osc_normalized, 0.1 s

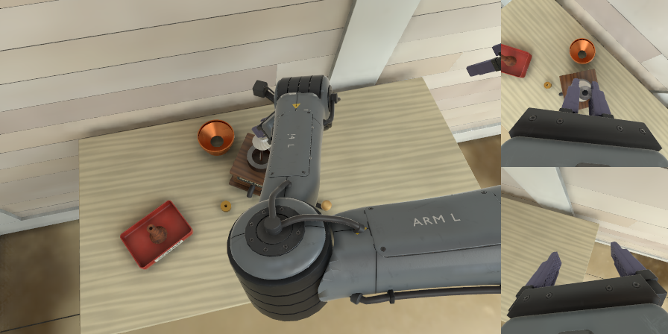R 339 -255 265, 49 -2 -87, 8 -100 6, 94. L 490 353 265, 50 16 -85, 24 -97 -4, 21. Base. Camera 165 598 955, 34 -22 -92, -55 -84 0

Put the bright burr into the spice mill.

[0.000, 0.000, 0.000, 0.000, 0.000, 0.000, -1.00, 0.003, -0.006, -0.023, 0.000, 0.000, 0.000, 1.00, 0.000, 0.000, 0.000]
